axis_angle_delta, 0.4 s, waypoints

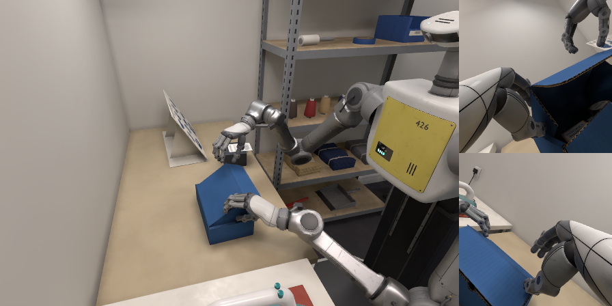R 587 -269 195, 36 29 -89, 83 33 44, 50, tips 13 17 134, 25 84 136, 6 84 135, -11 85 131. L 613 -77 117, 63 -48 -61, -54 29 -79, 40, tips 14 -23 134, 25 -79 136, 7 -79 135, -11 -79 131. Base. Camera 774 509 700, -21 -83 -51, -97 24 0

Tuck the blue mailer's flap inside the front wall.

right position: -1.3 2.7 1.0; rotation: -0.43 0.70 -0.57 17.0; gripper: 5.0; thumb: 0.0 0.1 0.0; index: 0.0 0.0 0.0; middle: 0.0 0.0 0.0; ring: 0.0 0.0 0.0
left position: 0.0 -0.1 0.0; rotation: -0.22 0.60 -0.77 0.1; gripper: 3.8; thumb: 0.0 0.0 0.0; index: 0.0 0.2 0.0
base: 0.0 0.0 0.0
